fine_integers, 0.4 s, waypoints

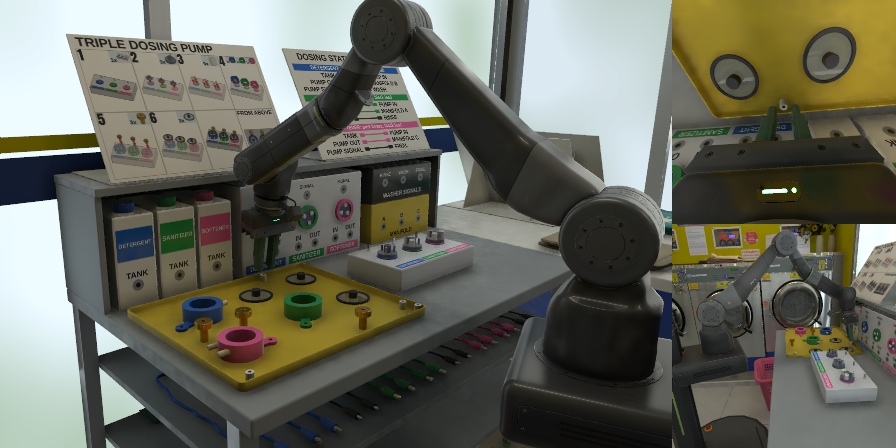R 706 -163 48, 16 -6 -99, 36 93 0, 21. Base. Camera 93 826 418, 40 -88 -24, -91 -42 1
70605,-16256,4765,5499,29199,-487,2068,0,0,0

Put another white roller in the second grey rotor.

70432,-16250,2103,5556,29187,-469,2068,-7,-8,0
